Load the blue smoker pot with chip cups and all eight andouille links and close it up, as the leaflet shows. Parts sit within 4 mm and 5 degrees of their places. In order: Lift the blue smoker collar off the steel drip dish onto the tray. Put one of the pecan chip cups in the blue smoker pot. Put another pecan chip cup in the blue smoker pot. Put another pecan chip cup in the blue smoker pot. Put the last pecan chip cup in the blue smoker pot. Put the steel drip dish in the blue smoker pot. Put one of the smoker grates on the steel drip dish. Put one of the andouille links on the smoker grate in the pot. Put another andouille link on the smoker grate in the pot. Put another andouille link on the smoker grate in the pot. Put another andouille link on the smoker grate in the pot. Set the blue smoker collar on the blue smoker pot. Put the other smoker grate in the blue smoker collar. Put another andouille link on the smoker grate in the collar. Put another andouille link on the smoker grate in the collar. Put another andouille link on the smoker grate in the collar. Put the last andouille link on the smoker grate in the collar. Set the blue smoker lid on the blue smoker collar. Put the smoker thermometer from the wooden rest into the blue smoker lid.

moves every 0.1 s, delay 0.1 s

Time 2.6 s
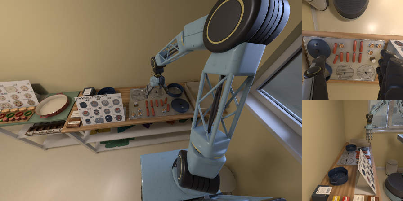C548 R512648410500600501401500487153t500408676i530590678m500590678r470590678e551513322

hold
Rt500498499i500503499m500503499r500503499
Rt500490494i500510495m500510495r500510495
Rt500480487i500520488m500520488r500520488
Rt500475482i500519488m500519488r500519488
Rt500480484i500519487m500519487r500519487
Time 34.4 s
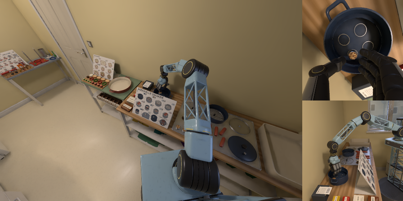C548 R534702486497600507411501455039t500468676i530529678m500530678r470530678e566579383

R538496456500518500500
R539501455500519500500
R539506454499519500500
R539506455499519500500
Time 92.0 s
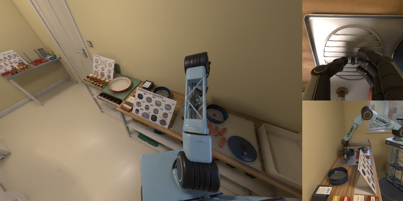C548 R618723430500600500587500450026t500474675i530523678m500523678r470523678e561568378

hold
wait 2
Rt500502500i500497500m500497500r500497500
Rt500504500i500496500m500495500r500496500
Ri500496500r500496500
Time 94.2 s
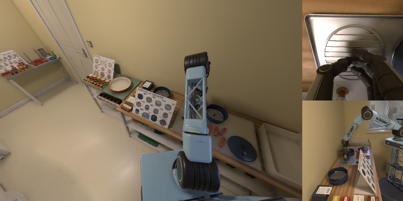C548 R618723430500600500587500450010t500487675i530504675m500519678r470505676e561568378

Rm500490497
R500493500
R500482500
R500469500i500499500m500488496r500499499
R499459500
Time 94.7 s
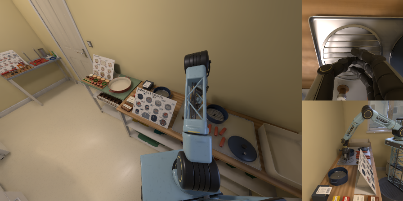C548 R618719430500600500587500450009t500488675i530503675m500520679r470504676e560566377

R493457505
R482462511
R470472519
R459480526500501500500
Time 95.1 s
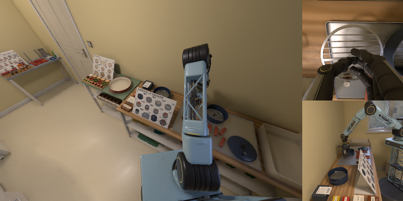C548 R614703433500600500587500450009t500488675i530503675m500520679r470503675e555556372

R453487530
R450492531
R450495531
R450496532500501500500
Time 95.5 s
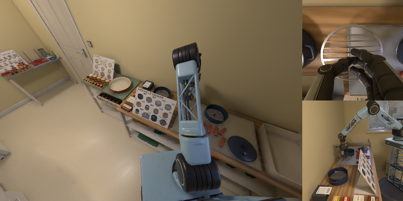C548 R595698444500600500586500449009t500488675i530503675m500520679r470503675e543556372

R449496532
R449496532500501500500
R450497531
R450496532
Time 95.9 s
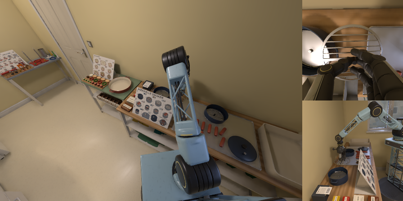C548 R574697457501600500586499448009t500488675i530503675m500520679r470503675e531560374

R450496532500501501500
R450496531t500507497i500499500m500486495r500500501
R450497531
R450497531501500500500
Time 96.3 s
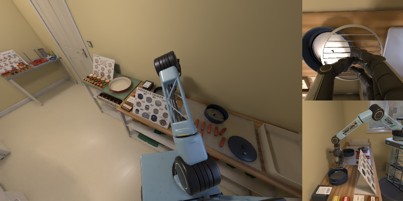C548 R553695470500600499585500447009t500488675i530502675m500520679r470503675e522567376

R455497529501501500500
R463497524
R476498516
R489498507
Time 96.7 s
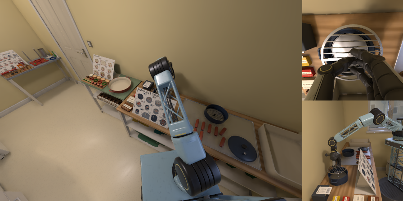C548 R536694481500600500584500446009t500488675i530502675m500520679r470503676e515576378

R497499501
hold
hold
R497504496500501500500
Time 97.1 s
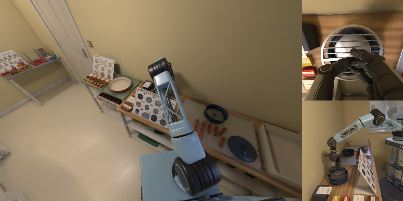C548 R534694482500600500584500446009t500488675i530502675m500520679r470503676e514577379

R493509492500502500500
R493512493500502500500
R496512497e494505500
R500513499e496508502
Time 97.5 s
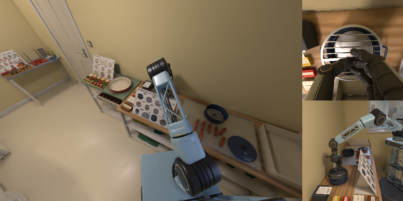C548 R532698480500600500583500445009t500488675i530502675m500520679r470503676e512577378

R501514499
R502513498
R502512498
R502511499m500485494r500499499
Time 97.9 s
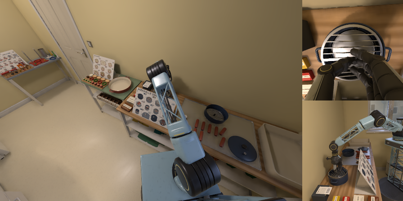C548 R533704479500600500583500445009t500488675i530502675m500520679r470503676e511580379

R500510500500500499500
R499512501498500496500
R496514502495500493500
R496515502495500493500
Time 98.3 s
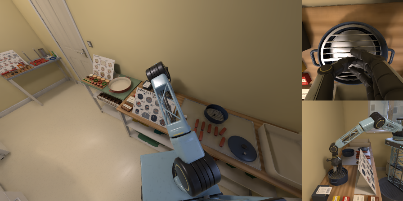C548 R532709480503600498583496445009t500488675i530502675m500520679r470502675e510584381

R497512502497500495500
R500506500
hold
hold
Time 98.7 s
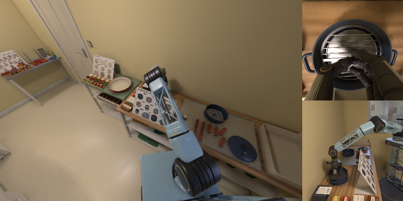C548 R532713480509599494583489445009t500488675i530502675m500520679r470502675e507592382

Rt500505498m500489496
R500499500t500502500m500496499
R500498500t500499500m500501500
R500495500i500501500r500501500
R500485499t500499499i500502500r500502500
R502475498m500500499
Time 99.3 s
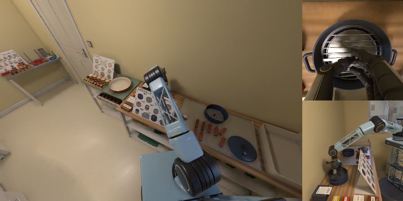C548 R532712480509599494583489445012t500486675i530502675m500521679r470502675e507592382

R507470494500501500500t500497499i500504500m500503499r500504500
R515471488t500493501i500511502m500506500r500511502
R527477477500502500500t500489501i500518502m500509500r500517502
R537483468500502501500t500487501i500519502m500510500r500519502
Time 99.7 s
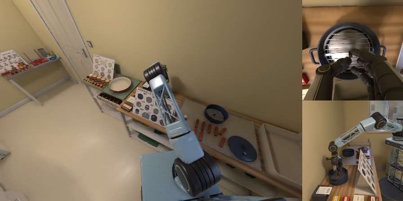C548 R534702477509599494582489444017t500484675i530507676m500524678r470507675e508583379

R543491463500503501500i500514502m500506500
R544497463500503501500i500508501m500502500r500508501
R544500462500503500500m500499500
R544501461500502500500m500498500e513478491
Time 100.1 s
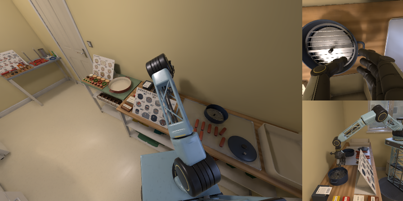C548 R550697464507600495580491441037t500472676i530525678m500532678r470525677e512569374

R544501461500502500500m500497500
R544502462500503501500m500497500
R544501462500503501500m500497500
R545502461500503501500
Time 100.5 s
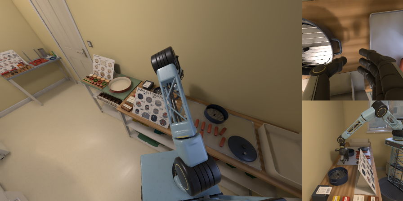C548 R568698448506600496578492438035t500471676i530527678m500529678r470526678e519559371

R544502461500503500500
R544502462500503500500
R544501462500503500500
R544501462500503501500
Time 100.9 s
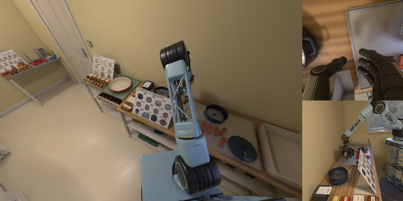C548 R586699433505600496576494435034t500471676i530527678m500527678r470526678e530552368

R544502462500503501500
R544502462
R544502461500503500500
R543501461501503500500
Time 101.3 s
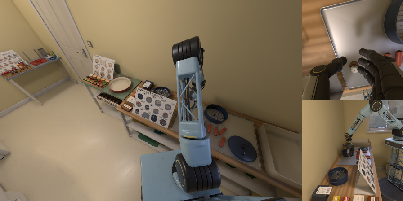C548 R605700417504600496573495432034t500471676i530527678m500527678r470526678e542548366

R544501462501503501500
R544502462500503501500
R545502462500503501500
R544502462501503500500
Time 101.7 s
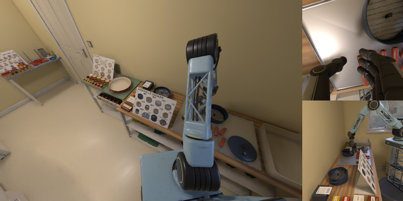C548 R622700402502600497571496429034t500471676i530527678m500527678r470527678e557544363

R544502461501503500500
R543502461500503500500
R544502462500502501500
R544502462501502501500
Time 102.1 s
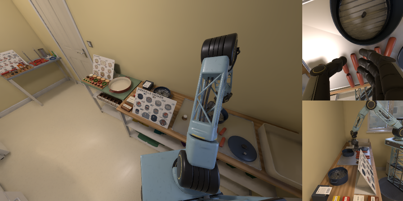C548 R640701386502600498568498426034t500471676i530527678m500527678r470527678e572543359

R545503461501503500500
R544504462501503500500
R542508463500503500500
R540513465500503501500
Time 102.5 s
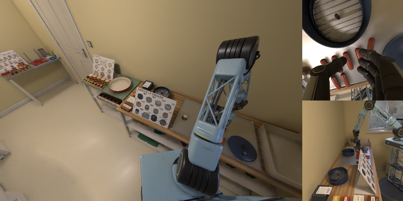C548 R659702371501600500565499424034t500471676i530527678m500527678r470527678e588544353

R532518472
R523519480501501500500
R512513490
hold
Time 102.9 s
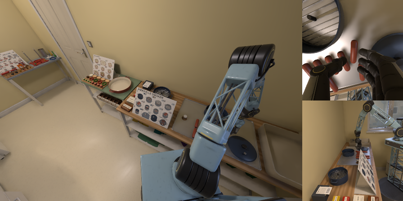C548 R672709359499600500563500422034t500471676i530527678m500527678r470527678e602549350

R499500500
hold
hold
R499511499t500497500i500503500m500503500r500503500
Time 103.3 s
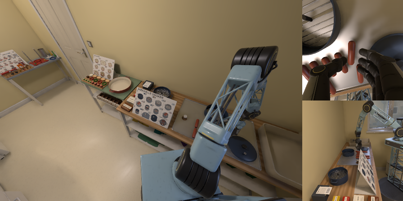C548 R673710358500600500563500422034t500471676i530527678m500527678r470527678e604549350

R498522499500499500500
R499529499r500503500
R500526501
R500520500
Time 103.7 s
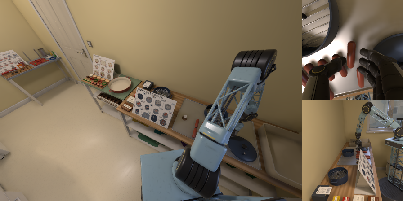C548 R673717358500600500564500423038t500469676i530529678m500530678r470529678e607554351

R500513500
R500507500
hold
hold
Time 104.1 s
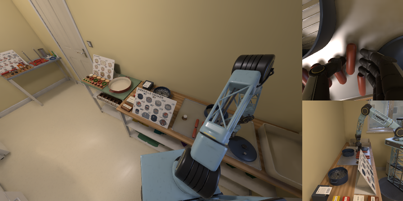C548 R673724358500600500564500423039t500468676i530530678m500530678r470530678e610558352

hold
Rt500503500i500496500m500496500r500497500
Rt500507500i500494500m500492500r500494500
Rt500510500m500494500r500490500
Rt500505500i500494500m500494500r500496500
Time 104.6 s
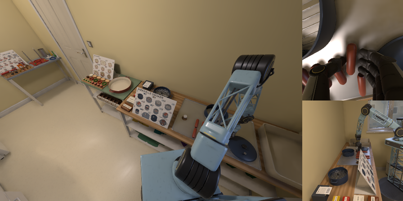C548 R673724358500600500564500423034t500470676i530527678m500527678r470528678e610558352

Rt500505500i500495500m500495500r500495500
Rt500502499i500498499m500498499r500500499
Rt500505498i500498499m500498499r500498499
Rt500508497i500497498m500497498r500497499
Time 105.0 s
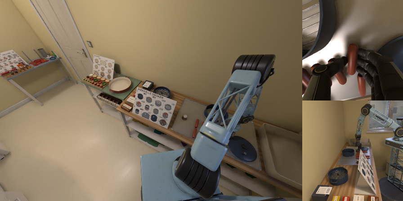C548 R673724358500600500563500423026t500474676i530523679m500523679r470523678e610558352

R500493500
R500482500i500496499m500496499r500496499
R499467500
R498455501500499500500
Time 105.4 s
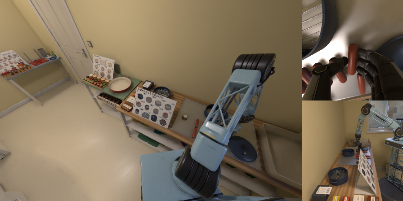C548 R673722358500600500563500423024t500475675i530523678m500523678r470523678e609556351

R495454504500498500500e472473495
R489463508500496501500
R480477515500492501500
R470488522500488501500
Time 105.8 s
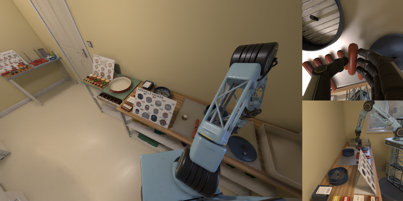C548 R671704359500600501566501424024t500475675i530523678m500523678r470523678e599545349

R460495529501485501500
R454498534501483502500
R452499536501482502500
R451500535501482502500
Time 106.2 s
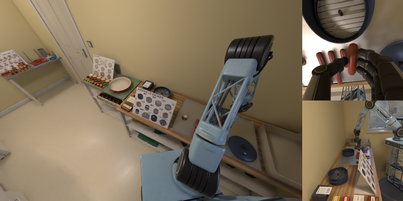C548 R656701370498600502579502439024t500475675i530523678m500523678r470523678e590540349

R451500536501482503500
R452499536501482503500
R452499536501482503500
R451499536501481502500
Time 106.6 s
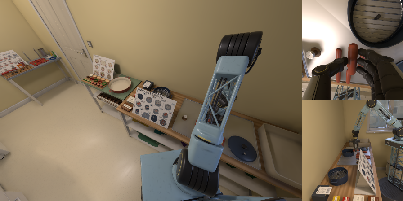C548 R636701385495600502592505461024t500475675i530523678m500523678r470523678e580538351

R451499536501481502500
R451500537501482503500
R452500536501482503500
R452500536500482503500
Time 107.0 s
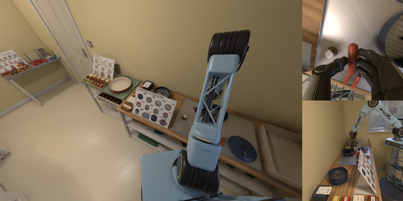C548 R616701399492600501599508486024t500475675i530523678m500523678r470523678e572538354

R452499536500482502500
R451500536500482503500
R451499537501482503500
R451499537500482503500
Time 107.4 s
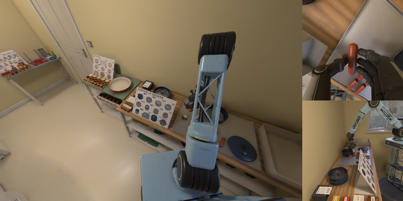C548 R596701414489599498599512512024t500475675i530523678m500523678r470523678e563540358

R452500536500482502500
R451500536500481502500
R452500536500481503500
R452500537499482503500
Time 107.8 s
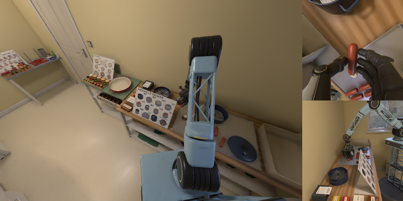C548 R576701429486599494592515537024t500475675i530523678m500523678r470523678e555545363

R452500537499482502500
R450500536499482502500
R451499536499482502500
R451500537499482502500
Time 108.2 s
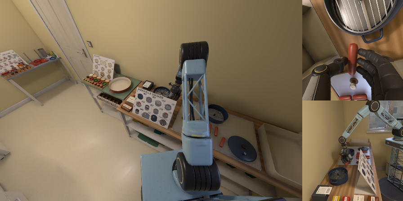C548 R556700443486598489579518559024t500475675i530523678m500523678r470523678e547553370

R452500537499482502500
R451500536499482502500
R456500532500484502500
R464500527500487501500
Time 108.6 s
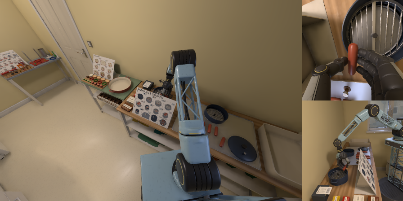C548 R539700456487598484563521575024t500476675i530523678m500523678r470523678e540564377

R476500518500491501500
R489499509
hold
R501499499
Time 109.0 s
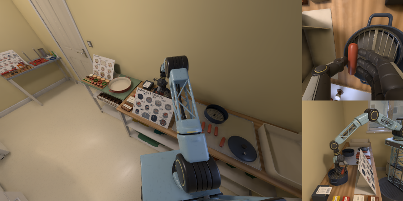C548 R525701466489597480549523584024t500476675i530523678m500523678r470523678e535573381

R500500499500500500500
R500502500
R501513500
R502524499
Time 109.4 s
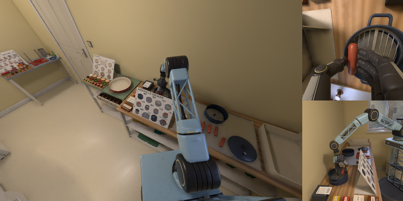C548 R525701466489597481549522584024t500476675i530523678m500523678r470523678e535573381

R501528499
R501521500
R500510500
hold
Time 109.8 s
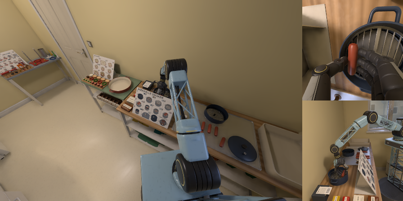C548 R526710466489597480549523584024t500476675i530523678m500523678r470523678e535578384

R500500500
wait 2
R500499500t500504499i500498499m500498499r500498499
R500498500t500501500i500499500m500500501r500499500
R500497500t500499500i500501500m500501500r500501500
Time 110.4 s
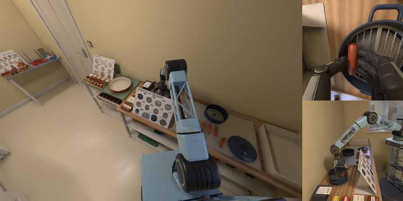C548 R526711466489597481549523584024t500475675i530523678m500523678r470523678e535579384

R501495501i500501500m500501500r500501500
R502486503t500499500i500501500r500501500
R503476504t500499500i500501500m500502500r500502500
R504471501500499500500i500502500m500502500
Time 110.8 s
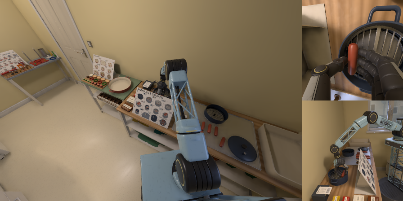C548 R526709466489597481549522584027t500474676i530524678m500524678r470524678e536578383

R506475497500498500500t500498500
R514482488500495500500
R524490479501491499500
R535495471501488499500
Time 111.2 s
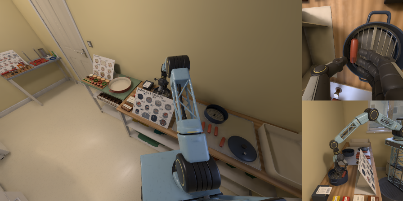C548 R529699465489598481546522586031t500472676i530526678m500526678r470526678e537571380

R541498466502485499500
R544500463502484499500
R544501461502484499500
R544502461501484499500
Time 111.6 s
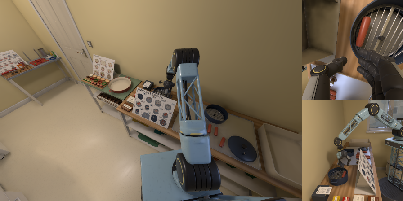C548 R545698452494598482529519594031t500472676i530526678m500526678r470526678e544559374

R545502462501484500500
R545502463502484500500
R545501462502484500500
R544502462502484500500
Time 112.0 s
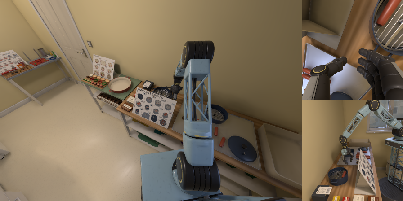C548 R563699437498599484507516599031t500472676i530526678m500526678r470526678e553549367

R544502462502484500500
R545502462502485500500
R545502462501485500500
R545502462501484500500
